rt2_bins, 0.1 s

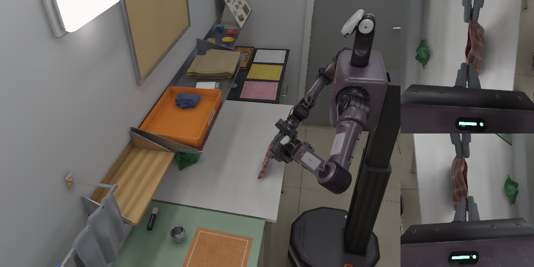R 386 -4 146, 57 44 -69, 77 0 63, 4. L 387 100 143, 57 -44 -69, -77 0 -63, 3. Base. Camera 258 1483 1324, 27 -76 -59, -96 -28 -8

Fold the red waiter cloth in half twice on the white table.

0 135 128 134 127 135 127 252 135 128 134 128 137 129 254 128 128 128
